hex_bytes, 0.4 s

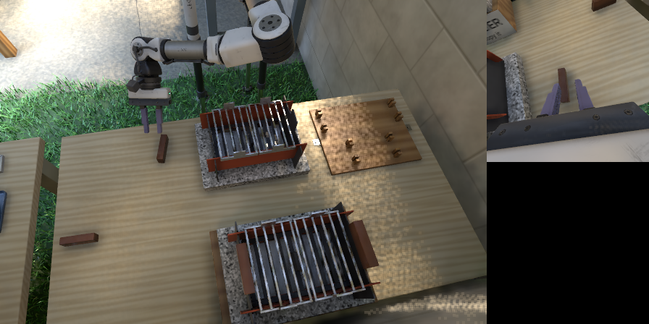R -251 752 466, 0 70 -71, -100 0 -1, 28. Base. Camera 824, 3 90 43, 100 -3 0

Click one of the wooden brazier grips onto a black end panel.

79373CA1D7B5801853A29800800800
